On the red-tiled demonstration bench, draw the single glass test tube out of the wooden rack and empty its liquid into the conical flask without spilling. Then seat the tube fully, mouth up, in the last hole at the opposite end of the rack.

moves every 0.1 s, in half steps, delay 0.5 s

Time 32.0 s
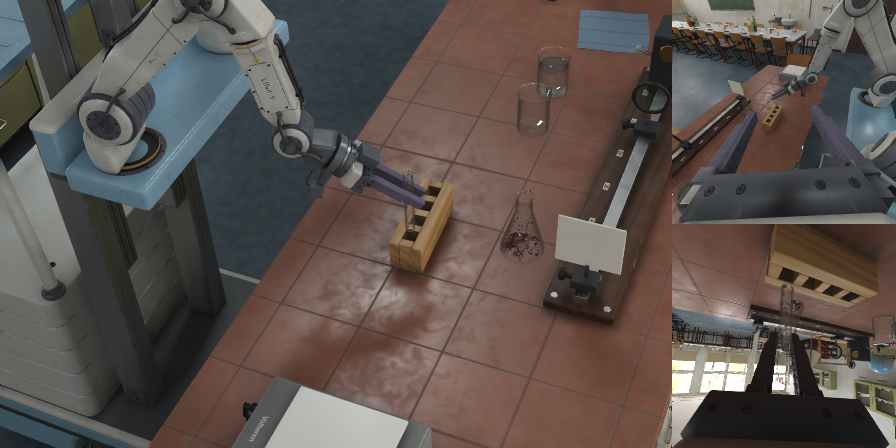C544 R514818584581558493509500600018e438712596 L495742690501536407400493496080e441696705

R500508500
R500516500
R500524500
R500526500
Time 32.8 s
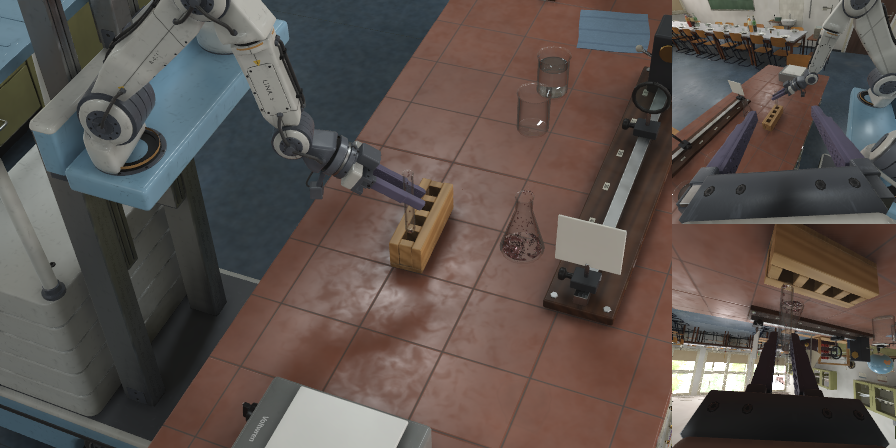C544 R514819584581558493509500600018e439713596 L495742690501536407400493496080e441696705

R500538500
R500538500
R500532500
R497524500
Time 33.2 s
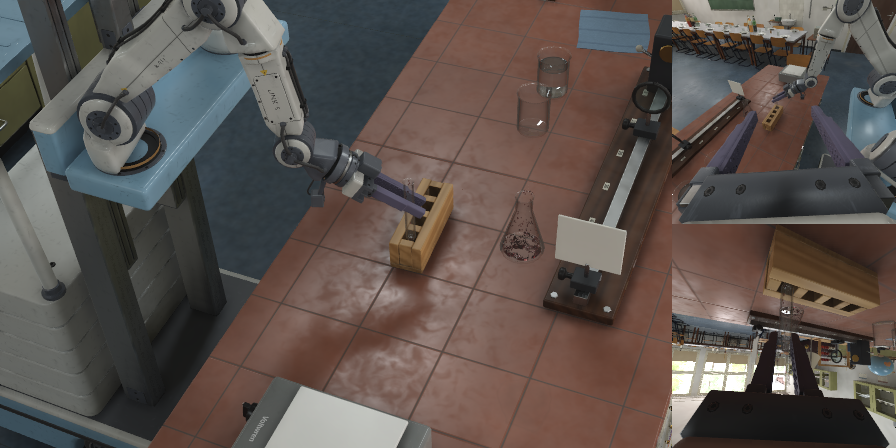C544 R514824584581558493509500600018e443716595 L495742690501536407400493496080e441696705

R498514501
hold
R500502500
hold
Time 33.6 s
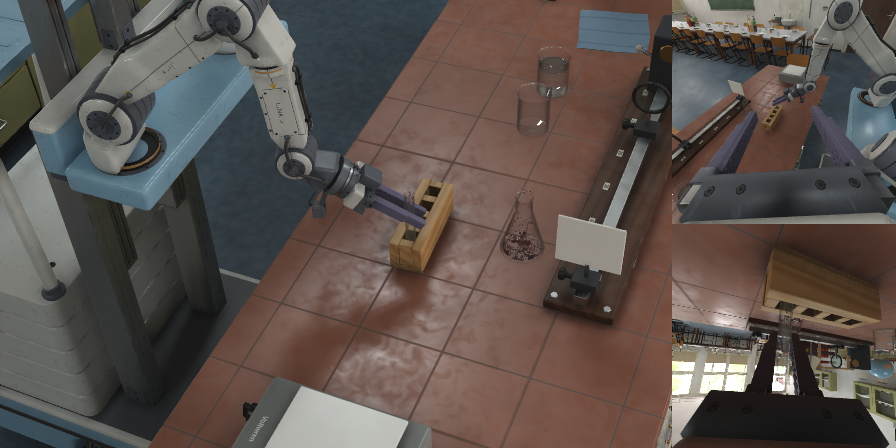C544 R515830584581558493509500600018e448721593 L495742690501536407400493496080e441696705

hold
hold
hold
R500502500500500500522
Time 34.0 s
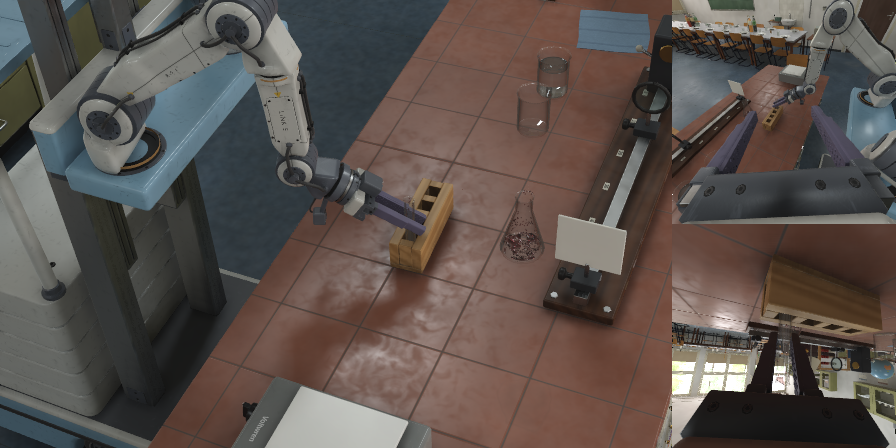C544 R514833584581558492509500600018e450724593 L495742690501536407400493496080e441695705

hold
hold
hold
R496496501500500500540
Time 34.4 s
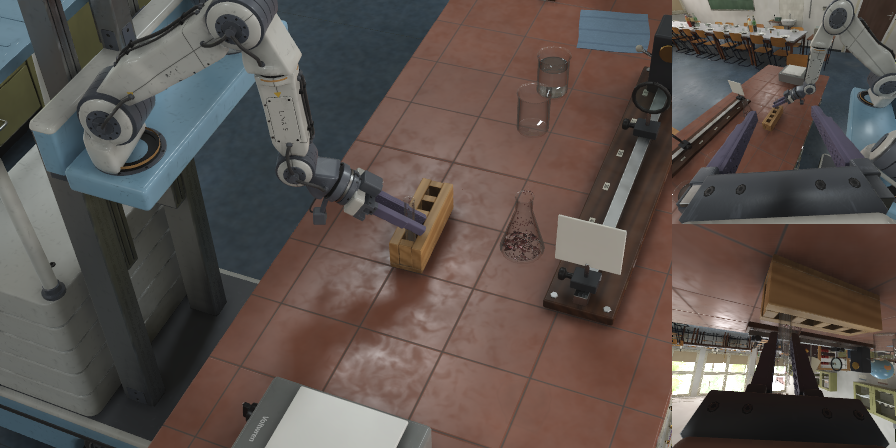C544 R514833584581558493509500600018e450724593 L495742690501536407400493496080e441696705

R484488502
R468476504
R452464503
R444460504
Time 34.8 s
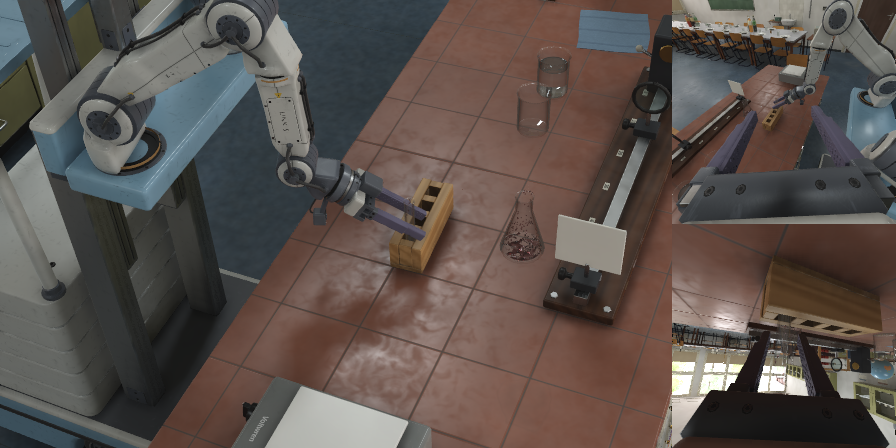C544 R514834584581558493509500600040e450724593 L495742690501536407400493496080e441696705

R448464503
R461474504
R480484503
R491492501
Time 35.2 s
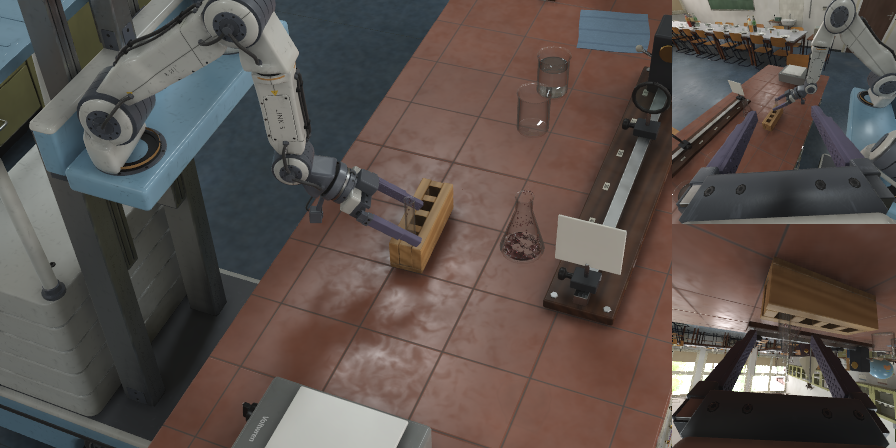C544 R512832585581558493509500600080e448722593 L495742690501536407400493496080e441696705

hold
hold
hold
hold
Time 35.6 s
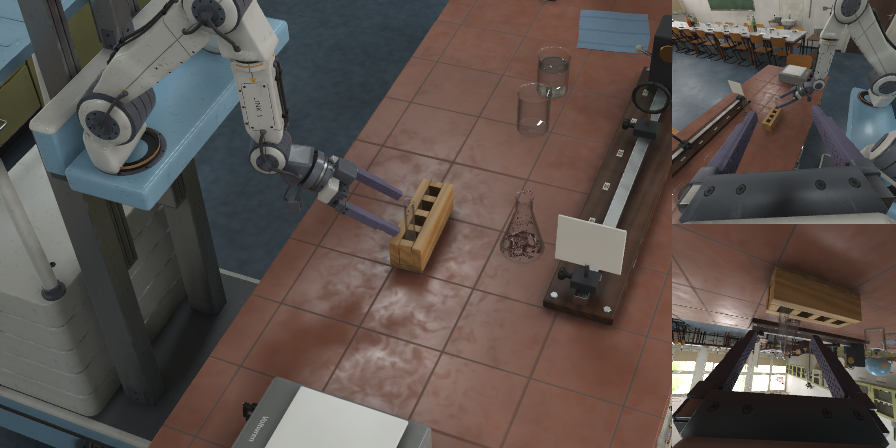C544 R503826585581558493509500600080e442716593 L495742690501536407400493496080e441696705

hold
hold
hold
hold
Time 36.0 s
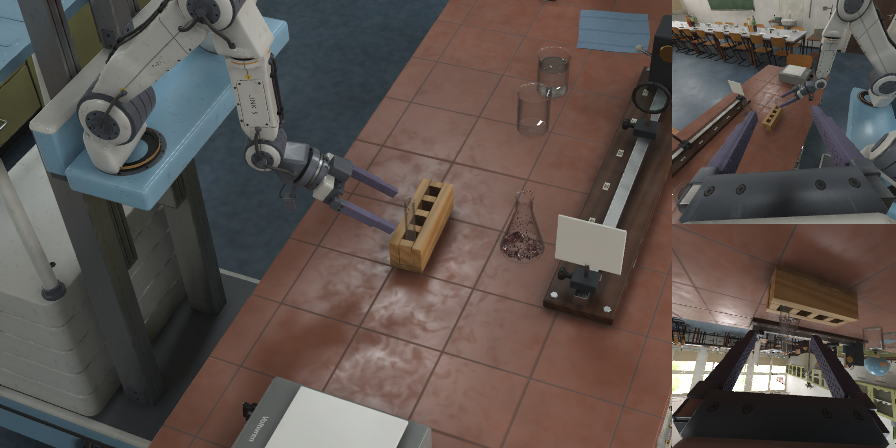C544 R502825586581558493509500600080e441715593 L495742690501536407400493496080e441696705

hold
hold
hold
hold
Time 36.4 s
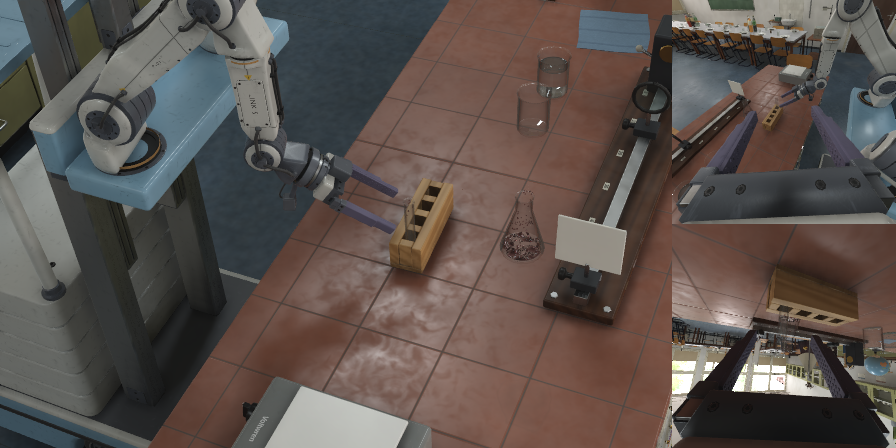C544 R502825586581558493509500600080e441715593 L495742690501536407400493496080e441696705

hold
hold
hold
hold
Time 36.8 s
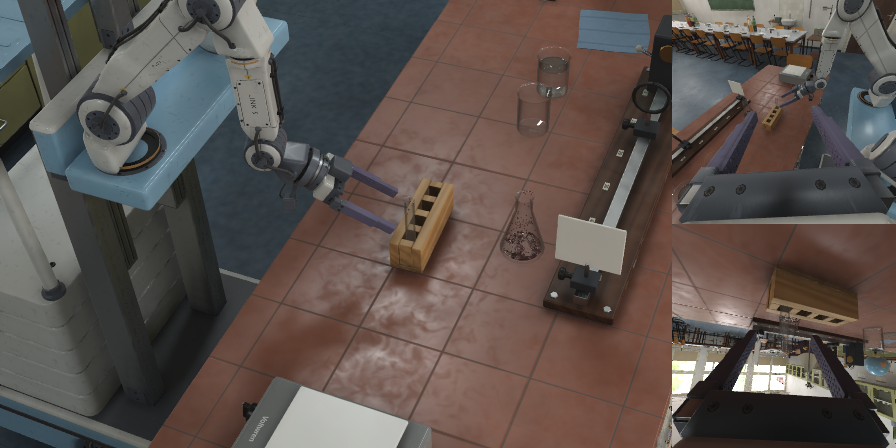C544 R502825586581558493509500600080e441715593 L495742690501536407400493496080e441696705

hold
hold
hold
hold
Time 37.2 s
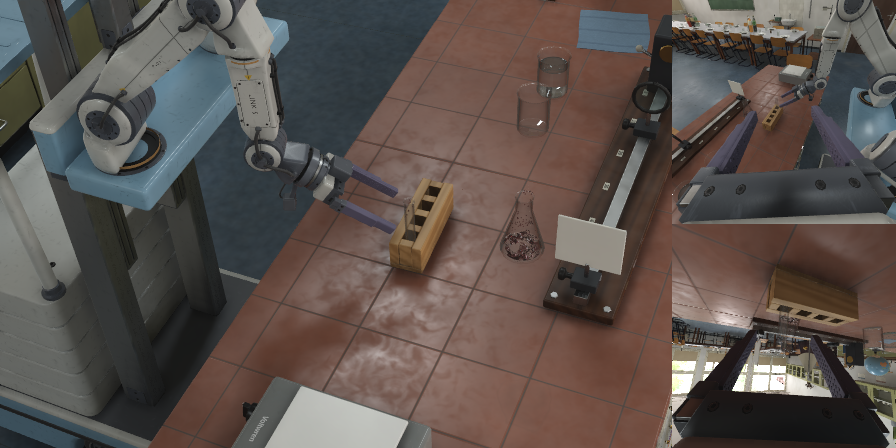C544 R502825586581558493509500600080e441715593 L495742690501536407400493496080e441696705

hold
hold
hold
hold
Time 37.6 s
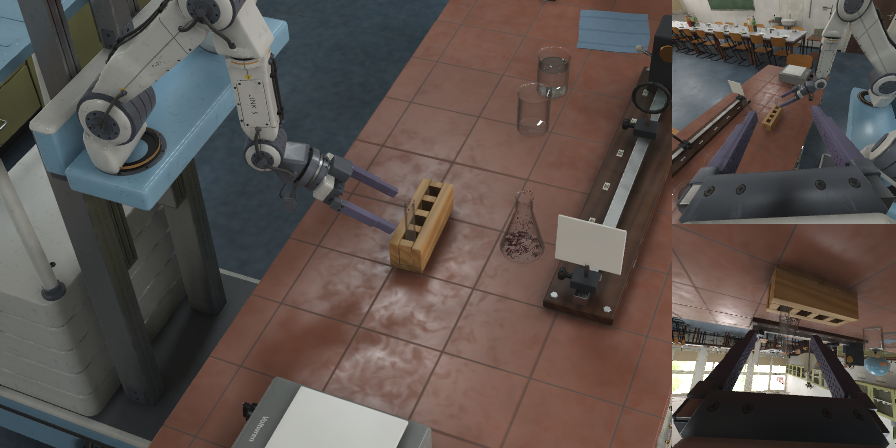C544 R502825586581558493509500600080e441715593 L495742690501536407400493496080e441696705

hold
hold
hold
hold
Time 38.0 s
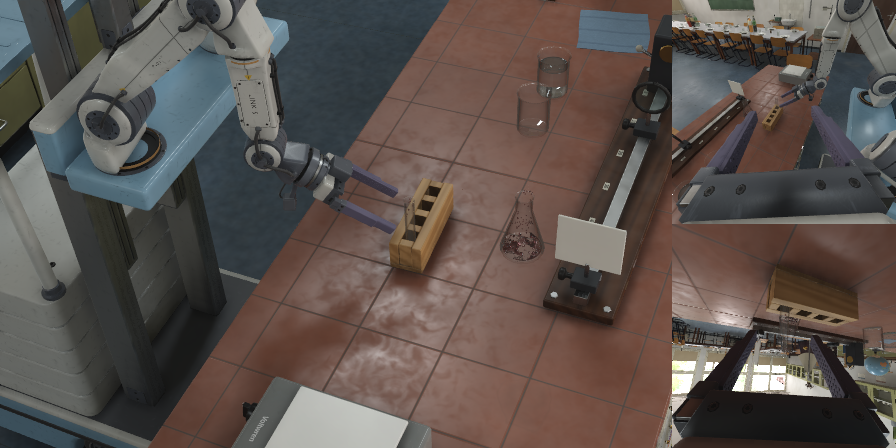C544 R502825586581558493509500600080e441715593 L495742690501536407400493496080e441696705

hold
hold
hold
hold
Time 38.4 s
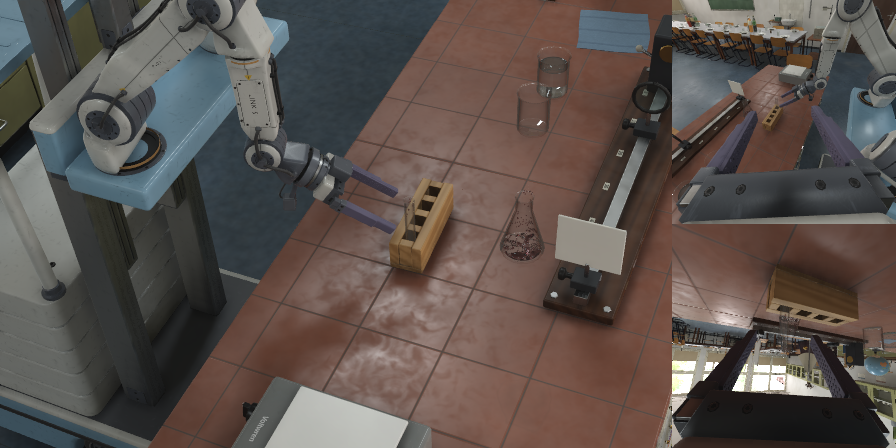C544 R502825586581558493509500600080e441715593 L495742690501536407400493496080e441696705

hold
hold
hold
hold
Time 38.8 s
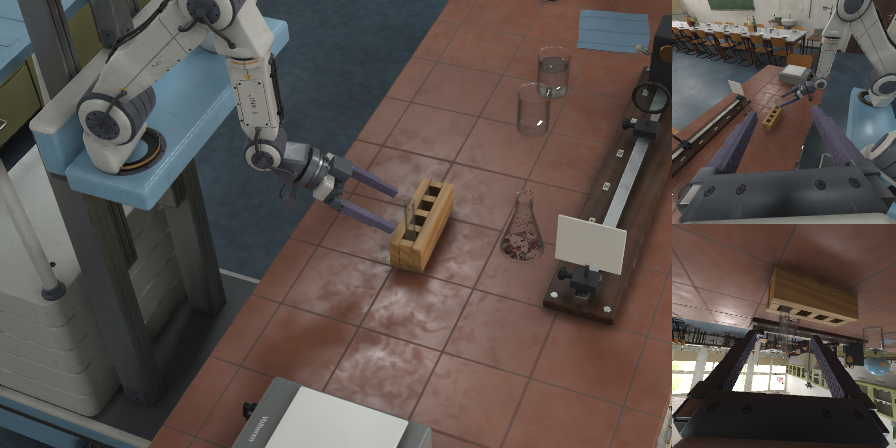C544 R502825586581558493509500600080e441715593 L495742690501536407400493496080e441696705

hold
hold
hold
hold
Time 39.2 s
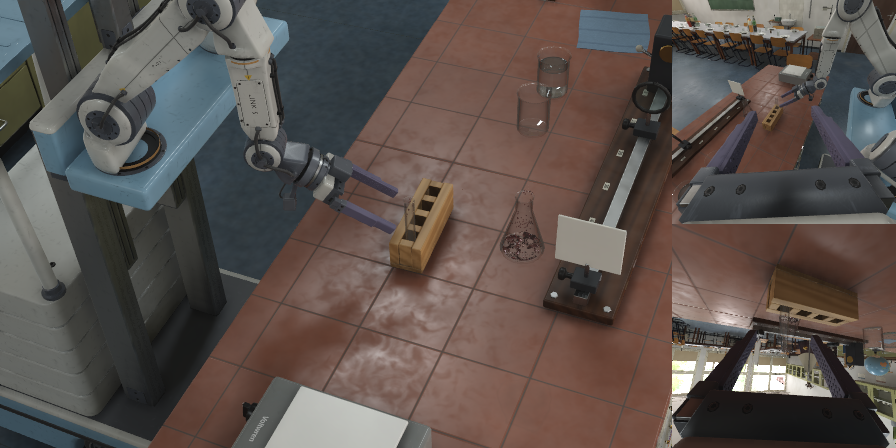C544 R502825586581558493509500600080e441715593 L495742690501536407400493496080e441696705

hold
hold
hold
hold
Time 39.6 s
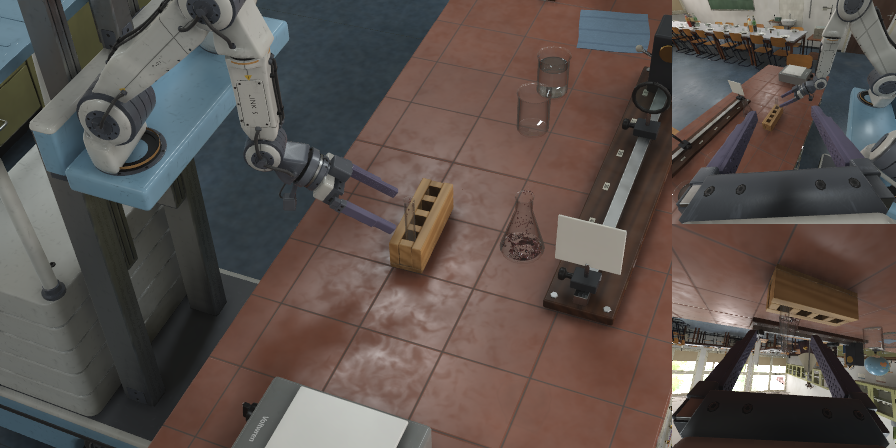C544 R502825586581558493509500600080e441715593 L495742690501536407400493496080e441696705

hold
R497482500
R496464501501500502500
R493436500501500504500
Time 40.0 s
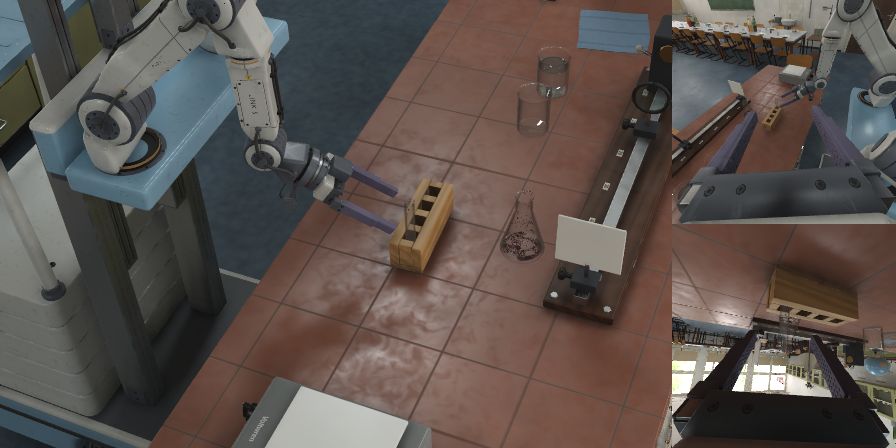C544 R502825586581558493509500600080e441715593 L495742690501536407400493496080e441696705

R490420500500500507500
R488408501500500507500
R488410501501500509500
R491424501
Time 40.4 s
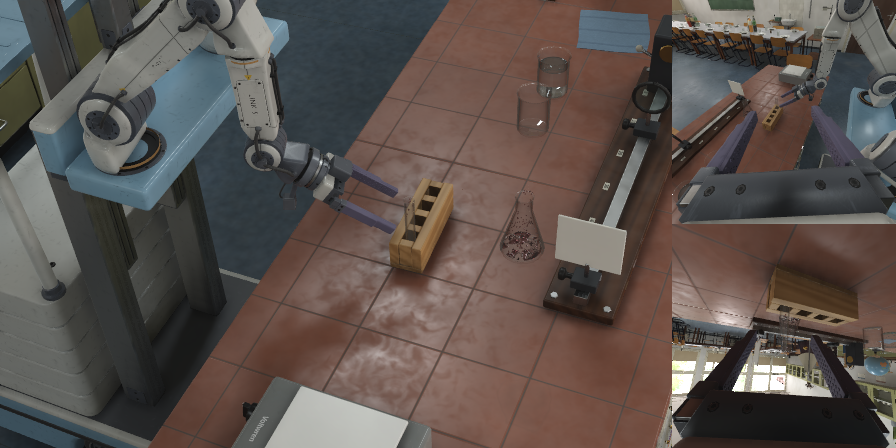C544 R502824586581558493509500600080e440714593 L495742690501536407400493496080e441696705

R494442499499500506500
R496466498500500503500
hold
hold
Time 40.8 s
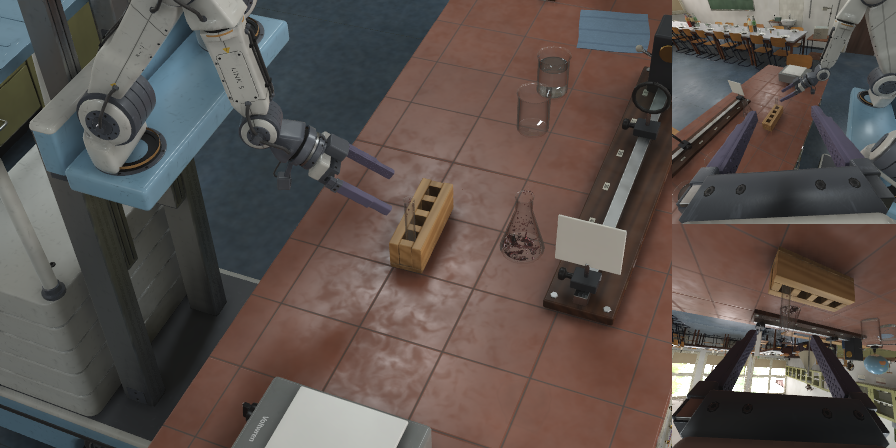C544 R501812586579561493509500600080e426704598 L495742690501536407400493496080e441696705

hold
hold
hold
hold
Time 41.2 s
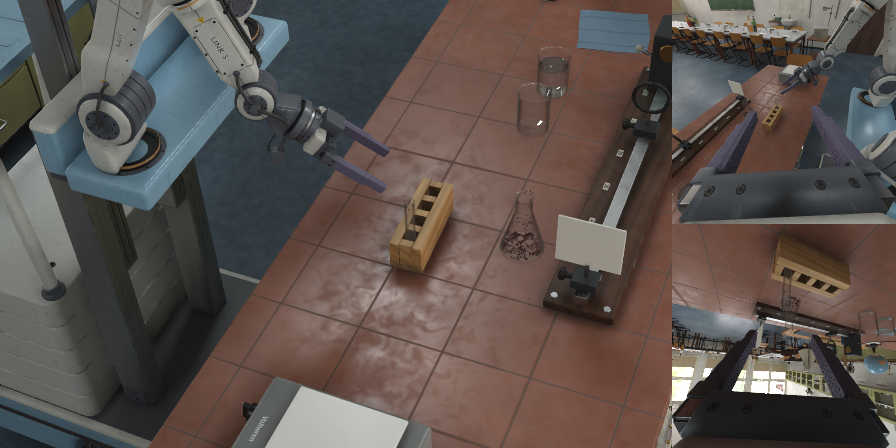C544 R499801586577563493509500600080e413698602 L495742690501536407400493496080e441696705

hold
hold
hold
hold
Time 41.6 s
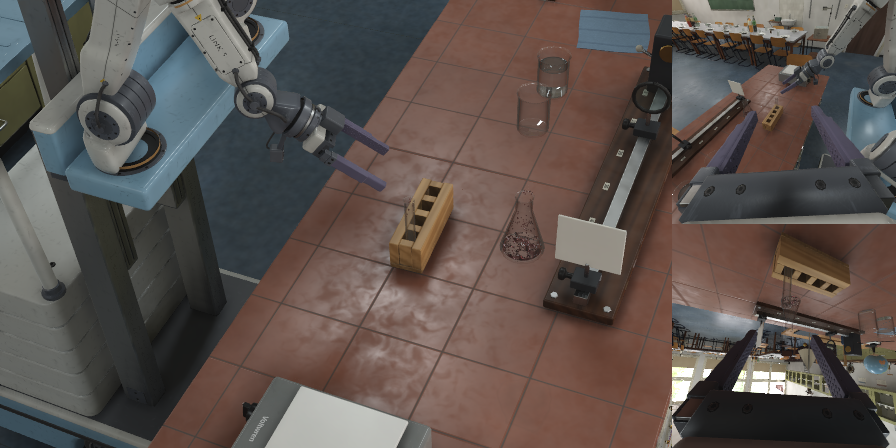C544 R499800586577563493509500600080e413698602 L495742690501536407400493496080e441696705

hold
hold
hold
hold
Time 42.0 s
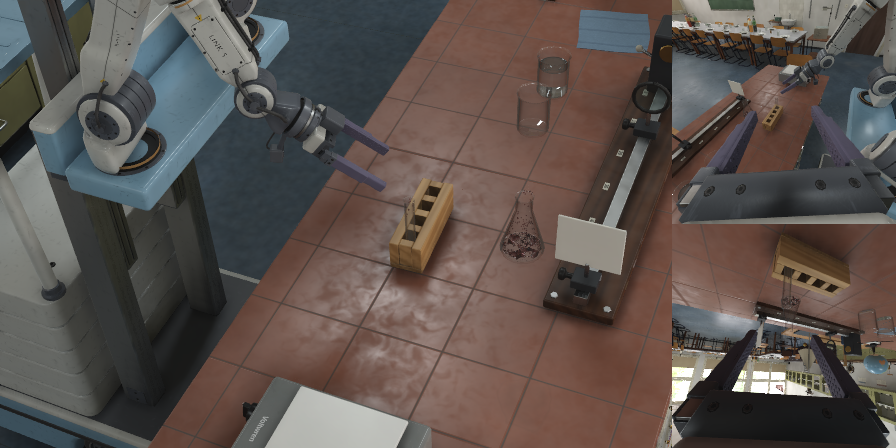C544 R499800586577563493509500600080e413698602 L495742690501536407400493496080e441696705

hold
hold
hold
hold
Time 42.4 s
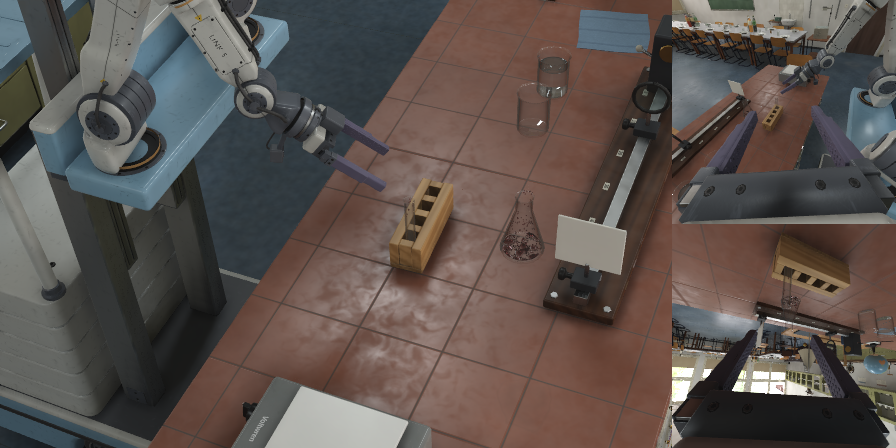C544 R499800586577563493509500600080e413698602 L495742690501536407400493496080e441696705

hold
hold
hold
hold
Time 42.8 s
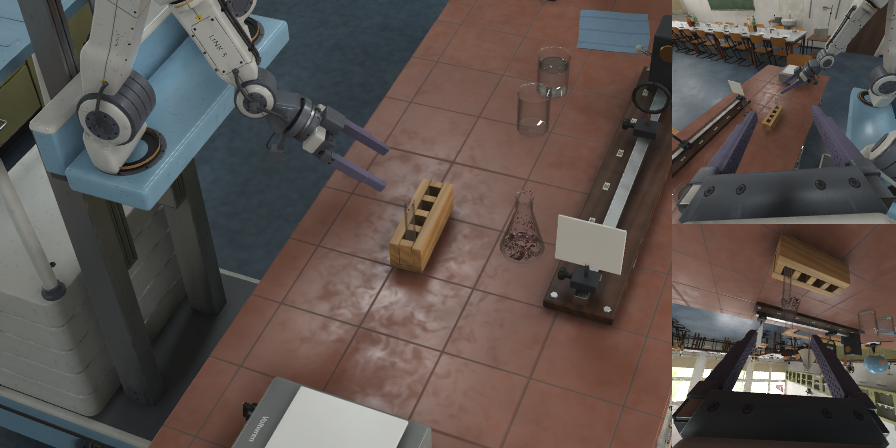C544 R499800586577563493509500600080e413698602 L495742690501536407400493496080e441696705

hold
hold
hold
hold
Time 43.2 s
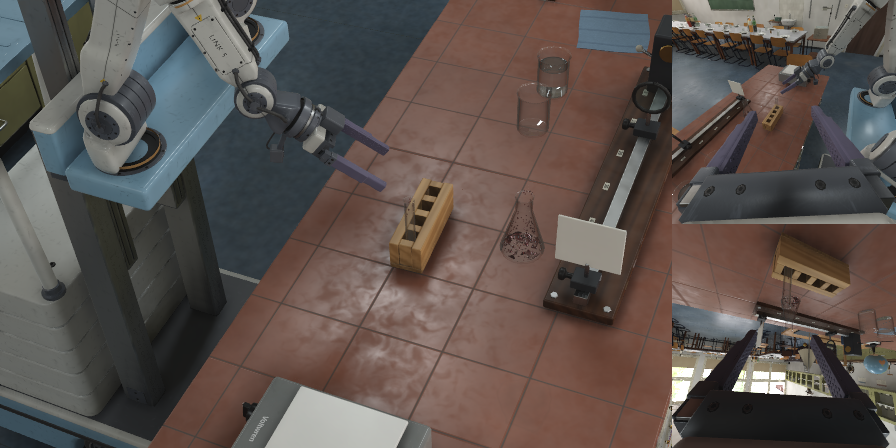C544 R499800586577563493509500600080e413698602 L495742690501536407400493496080e441696705

hold
hold
hold
hold
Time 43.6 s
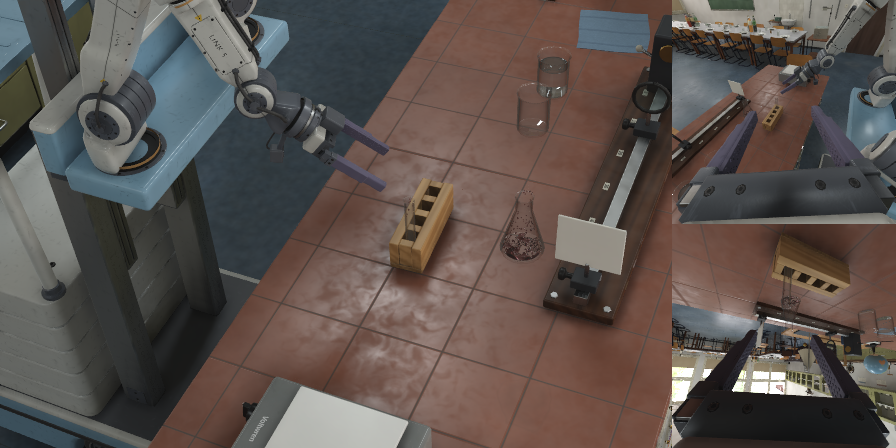C544 R499800586577563493509500600080e413698602 L495742690501536407400493496080e441696705

done
